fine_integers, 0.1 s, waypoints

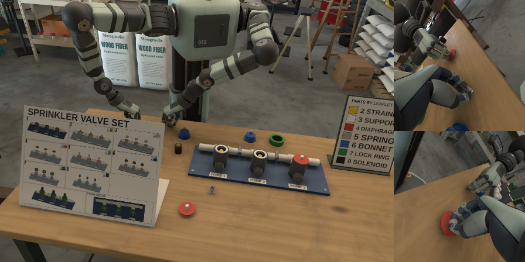R 151 -342 22, -1 1 -100, 36 93 0, 4, tips 13 29 104, 20 47 105, 5 44 105, -8 34 50. L 202 -190 21, -1 0 -100, 23 97 -1, 11, tips 13 -27 104, 19 -52 106, 5 -50 105, -9 -35 50. Base. Camera 1171 -449 707, -76 30 -58, 33 94 4
15064,-34186,2247,-5765,-30765,-98,386,1327,2932,10429,2039,4714,10515,479,4442,10508,-816,3413,5045,20191,-18983,2130,-3601,-31128,65,1145,1292,-2687,10433,1948,-5205,10583,477,-4979,10469,-868,-3487,4952,0,0,0

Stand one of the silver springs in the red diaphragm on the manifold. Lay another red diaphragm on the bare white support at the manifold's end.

15069,-34180,2313,-5830,-30745,-92,0,1366,3883,10128,1929,4331,10370,527,4060,10313,-816,3412,4932,20139,-18997,2107,-3525,-31158,88,753,1293,-2892,10434,1924,-4893,10490,476,-4955,10466,-869,-3498,5098,-2,-66,2
